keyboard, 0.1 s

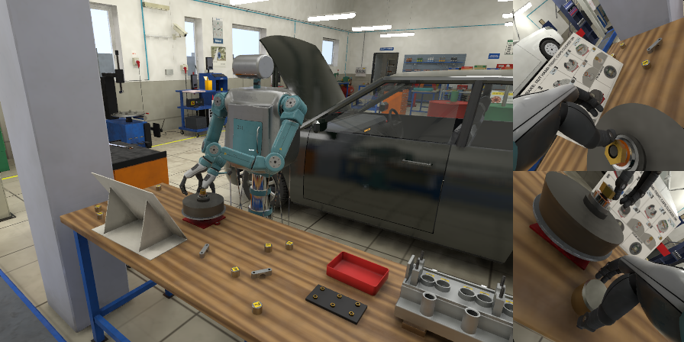R -262 683 1595, 0 100 3, -68 2 -73, 77, tips 15 1 124, 24 92 126, 7 92 126. L -295 560 1412, -1 100 0, 93 1 38, 43, tips 22 -22 124, 23 -80 125, 7 -80 125. Base. Camera 715, 0 31 95, 100 -1 0

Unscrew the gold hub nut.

R> x1 L> d5 s1 z4 thumb -1 1 0
